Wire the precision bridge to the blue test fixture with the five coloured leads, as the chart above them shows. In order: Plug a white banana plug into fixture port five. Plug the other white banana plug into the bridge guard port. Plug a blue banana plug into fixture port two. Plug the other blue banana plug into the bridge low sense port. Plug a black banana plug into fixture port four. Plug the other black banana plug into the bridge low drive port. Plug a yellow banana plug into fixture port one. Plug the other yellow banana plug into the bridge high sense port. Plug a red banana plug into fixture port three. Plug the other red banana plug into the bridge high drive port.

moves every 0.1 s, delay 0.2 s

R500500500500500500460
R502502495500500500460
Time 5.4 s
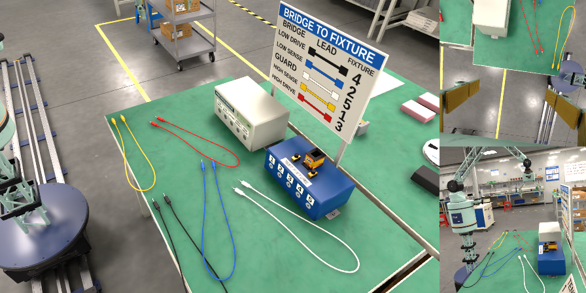C545 R446618557500600500414500450176e372455511

R506505487500499500460
R511509475500495500460
R516512464500490500460
R519515456500482500460
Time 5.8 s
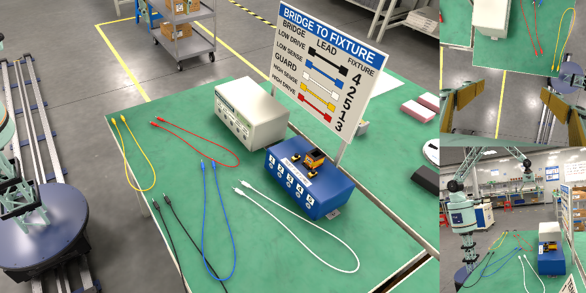C545 R449620552500600500415500447141e374455509

R520516453500475500460
R520515453500471500460
R520515454500469499460
R520515455499468499460
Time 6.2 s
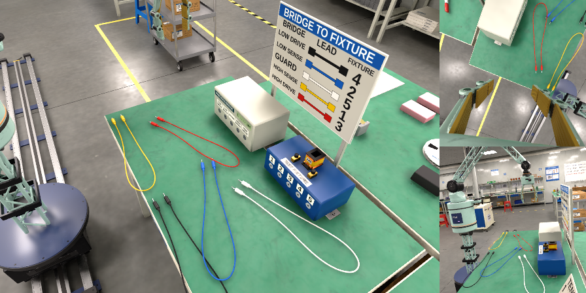C545 R457627533499600501437500422097e382458499

R519516456499468499460
R520515456499469499460
R519515455499469499500
R519515455499469499500
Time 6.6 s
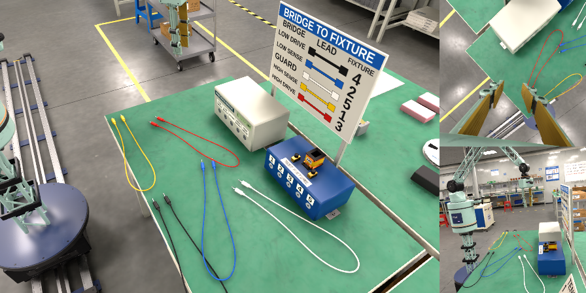C545 R465633515499600501479501402039e389462488

R519515456499468499500
R520515455499468499500
R520516455499469499500
R520516455499469499500
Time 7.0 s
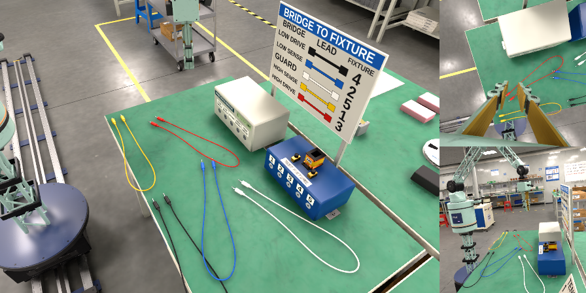C545 R473639496499600501525501403028e397468478

R519514456499468499500
R519515456499468499500
R519515456499469498500
R519516455499469498500
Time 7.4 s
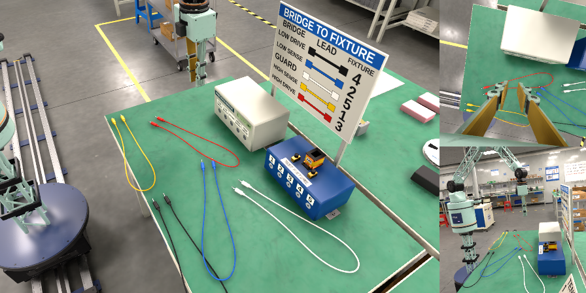C545 R482646478499600501566502425028e404474467

R520515455499469498500
R519515455499468499500
R519516455499468499500
R520515456499469499500
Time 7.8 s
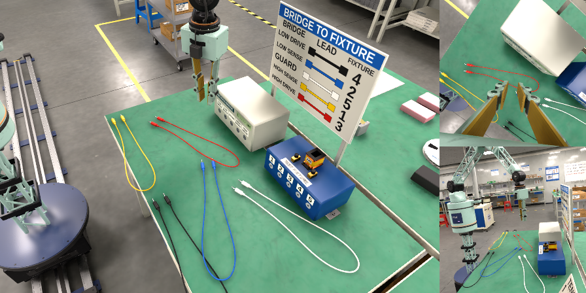C545 R490652459499600501593501462028e410482455

R520516456499469499500
R519515455500468498500
R519516456500468498500
R519516455499469498500
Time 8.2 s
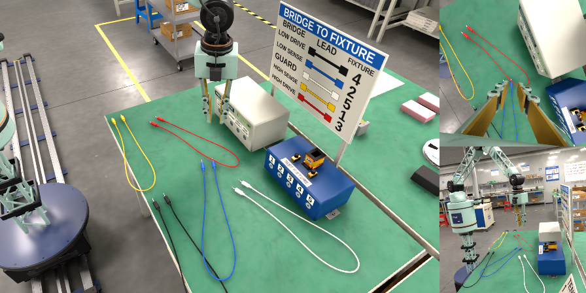C545 R499659440498600501600501508028e415492443

R520516456499469498500
R519519457499469498500
R519523457499469498500
R517532462499473498500
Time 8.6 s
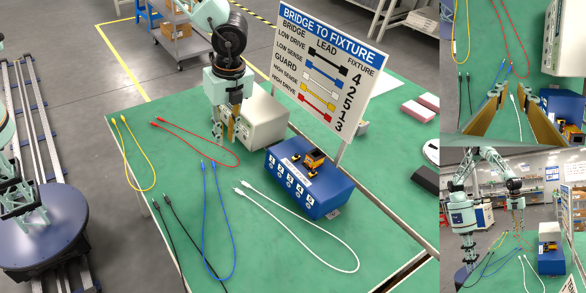C545 R507665422499600501586501552028e420503432

R514539468499478498500
R510540477499485498500
R506536488499493498500
R503525496
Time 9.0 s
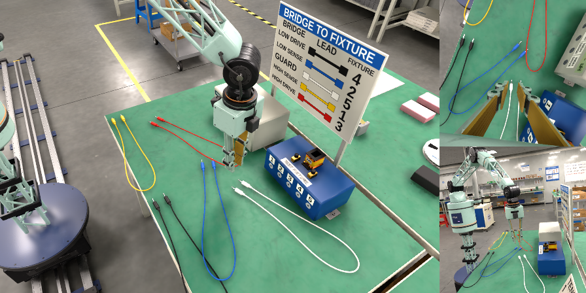C545 R513680408498600501564500577028e425520423

R501514500
R500506501
R500502501499500499500
hold
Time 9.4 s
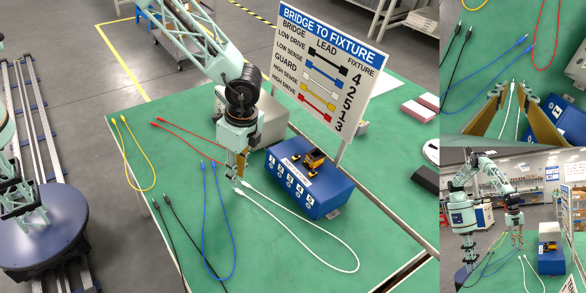C545 R513687407499600500563500578028e426525422

hold
hold
R499500499
R498500498 B501500502
R498500496500501500500 B502500503
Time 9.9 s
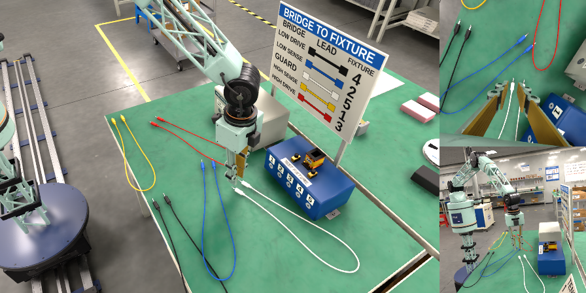C545 R514688407500600500563500578028e426525422

R497500494 B503500505
R496500492500501500500 B504500507
R495500490500502500500 B505500509
R494500488500502500500 B505500510
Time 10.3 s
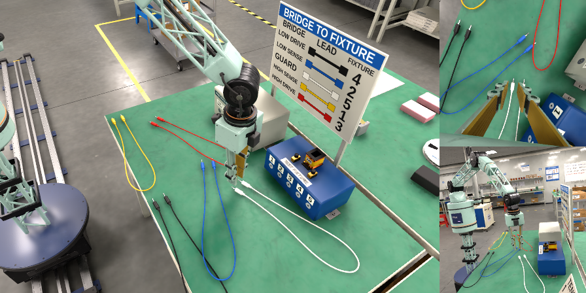C545 R513688407500600500563500578028e427524422

R492500486500502500500 B506500511
R491499485500503500500 B507500513
R492500484500503500500 B508500514
R491500482500503501500 B509499516
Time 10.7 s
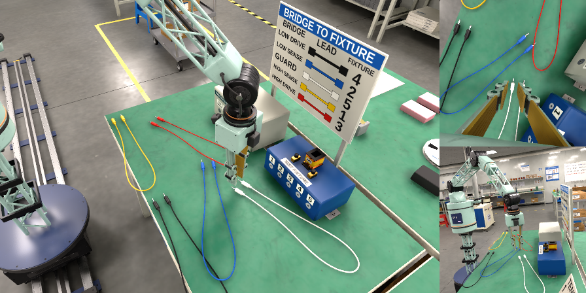C545 R513687407500600500563500578028e428522421

R489499480500503500500 B510499517
R488499478500504500500 B511499518
R489501478500504500500 B511499519
R487501477500504501500 B511499521
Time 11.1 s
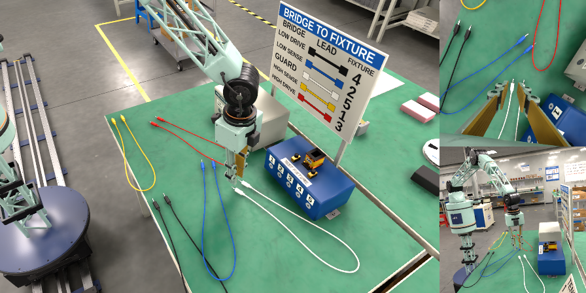C545 R513687407501600500563500578028e430520420

R488500476500504501500 B512499522
R487500475500504501500 B512499523
R487500473500504500500 B513498523
R487499473500505500500 B513498523
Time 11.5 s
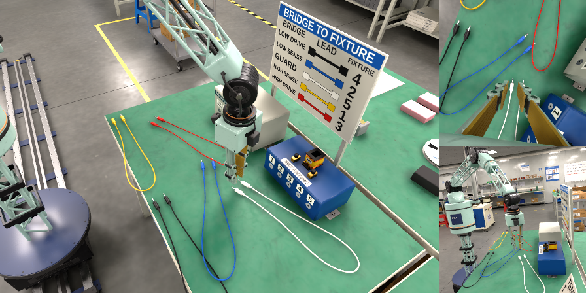C545 R513688408500600500563500578028e432518419

R486499473500505500500 B514498524
R487500472500505501500 B513497525
R486501472500505501500 B513497526
R486500471500505500500 B513497526
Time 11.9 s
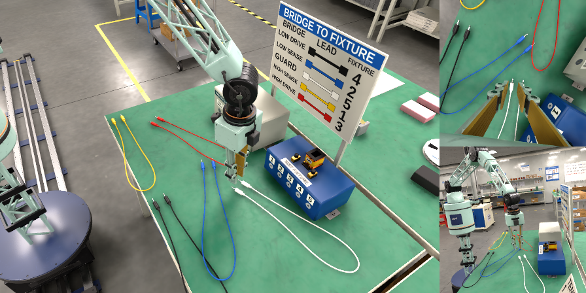C545 R514688408501600500563499578028e435515417

R487501473499505500500 B514496525
R486499471499505501500 B514496526
R489498471500505501500 B513497526
R488501473500505501500 B513496526
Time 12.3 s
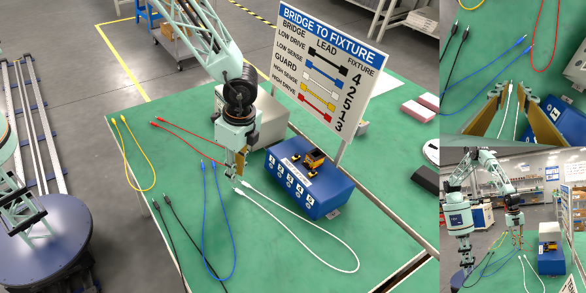C545 R513688408501600500563500578028e438512416

R488500473500505500500 B513495525
R489500473500504500500 B512496524
R490500473500504501500 B512496524
R489500475500505501500 B511495523
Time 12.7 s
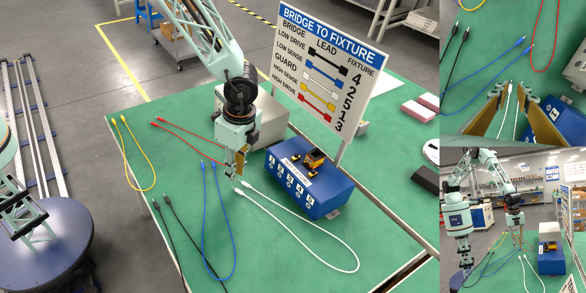C545 R513687409501600500562499578028e440510414

R490499475500505500500 B511495523
R491500476500504500500 B510496522
R492500478499504501500 B510496521
R492500478499504501500 B509496520
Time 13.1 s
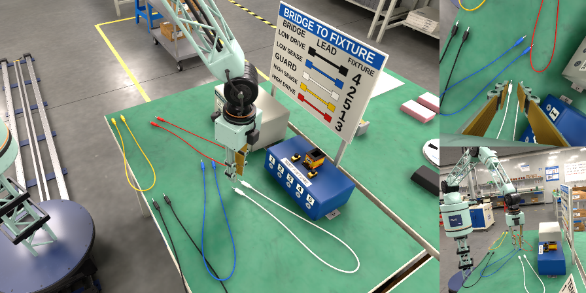C545 R513687410501600501562499578028e443508413

R493500479500503500500 B508496519
R493500481500503500500 B508496518
R494499482500503500500 B507496516
R495500483500503500500 B507496515
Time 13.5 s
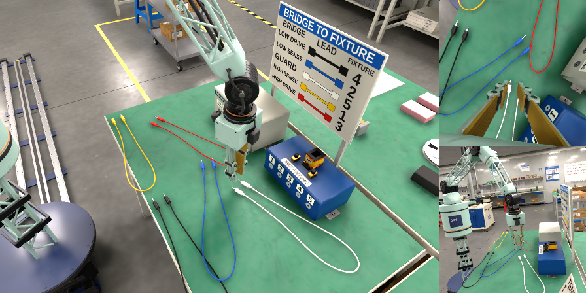C545 R513688410500600500562500579028e444507413

R495500485500503500500 B506497513
R496500488 B505497512
R496501489499502501500 B504497511
R497500490 B504498509
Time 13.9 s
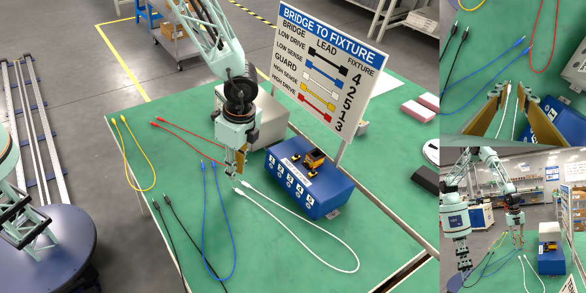C545 R514687410501600500562499579028e446506412

R498501492500502500500 B503498507
R498500494 B502498505
R498499496 B502499504
R500500499
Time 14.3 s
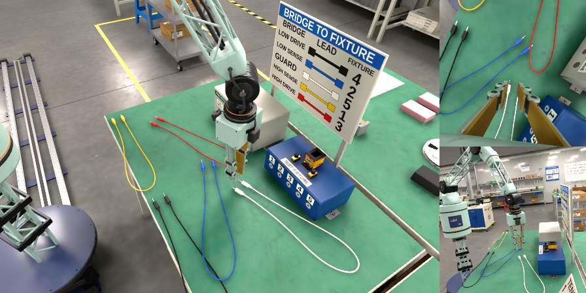C545 R513688410500600500562500579028e446506412

R500501499
hold
hold
hold
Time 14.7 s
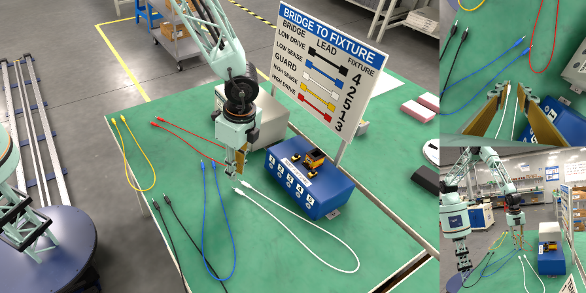C545 R513687410500600500561500579028e446505412

hold
hold
hold
hold
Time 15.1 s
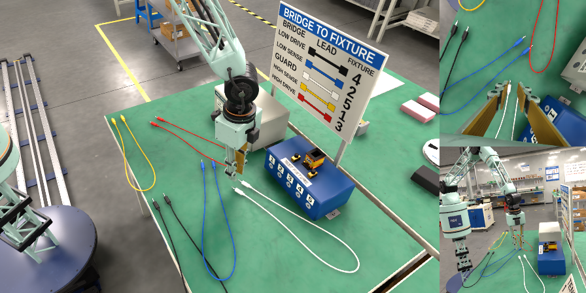C545 R513688410500600500561500579028e447505412

R503506496
R506513492
R509523486
R511528483
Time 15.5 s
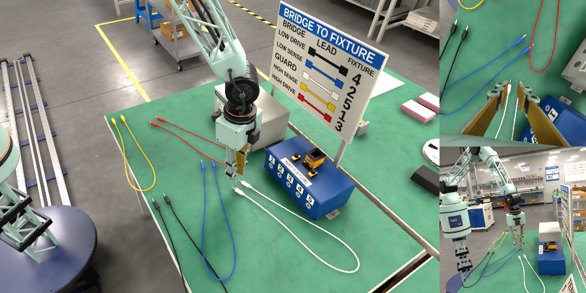C545 R514690409500600500561500579028e448508411

R509528486500501499500
R507525491
R503517496
R501510498
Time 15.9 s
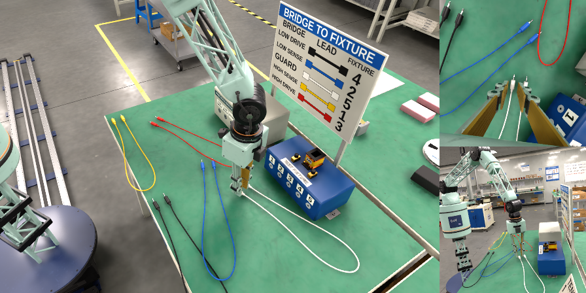C545 R518701403499600500562500578028e451520407

R500504500
R500502500500500499490
R500502500500500500490
R500502500500500500490
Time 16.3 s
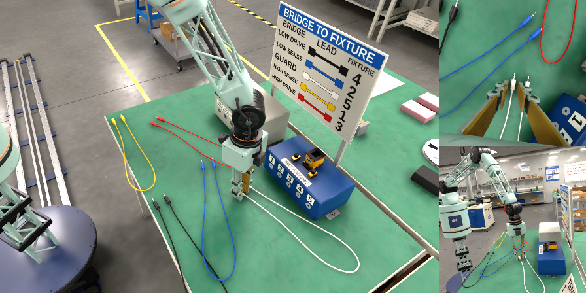C545 R519703403500600500562500578028e452521407

R500502501500500500473
hold
hold
hold
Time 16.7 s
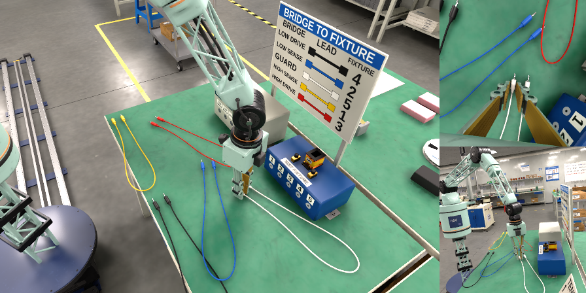C545 R519703403500600500562500578017e452521407

hold
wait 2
R500492500
R500482500500501500500
R502471498500508500500
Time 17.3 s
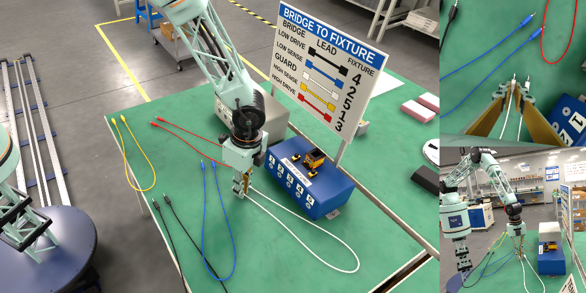C545 R519703403500600500562500578011e452521407

R504467496500517501500
R508471491501525501500
R512479487500529501500
R516487484500531501500
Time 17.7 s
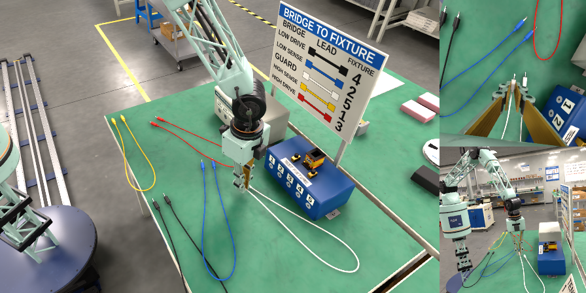C545 R520692402501600500574499567011e449511406

R518491483500531501500
R518494482500531500500
R519497481500531499500
R519499480499532499500
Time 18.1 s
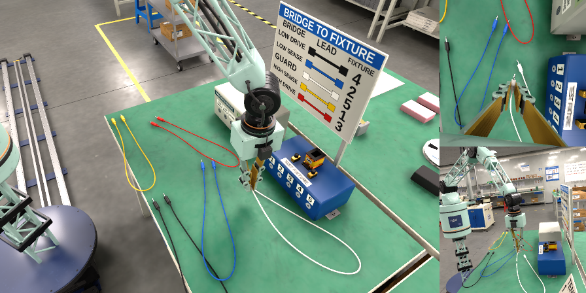C545 R526686395499600500596501528011e449514401

R519501480499532499500
R519501481499531499500
R519501481500530499500
R519501481500531499500
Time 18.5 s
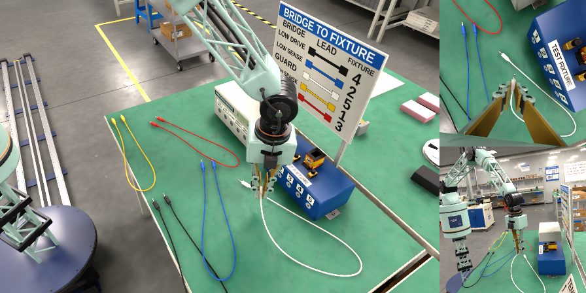C545 R534686387499600500598501482011e451520396

R519502481499531499500
R520502482499531498500
R522504484499531498500
R526508487499529499500
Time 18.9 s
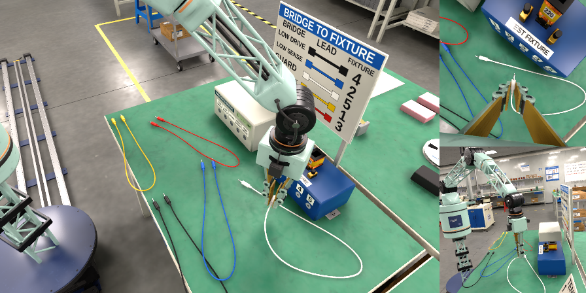C545 R542686380499600501580501441011e452528392

R529511491499524499500
R527516498499514499500
R523516505500505498500
R516513507
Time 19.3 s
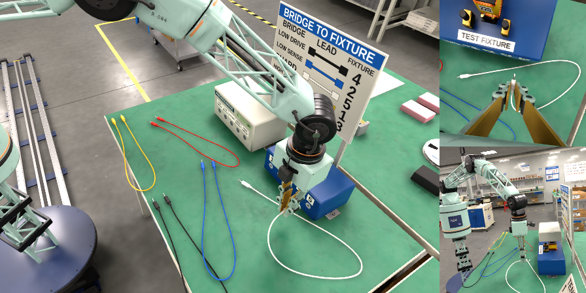C545 R553689375498600500552501415011e455545390

R509507505
R504502502
R502500501
hold
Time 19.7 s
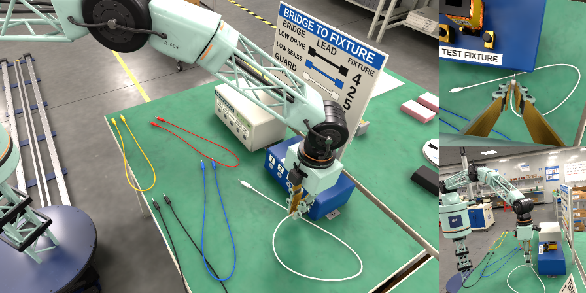C545 R558694377499600500550501414011e456552392

hold
hold
R503500503
R505501505499501500500
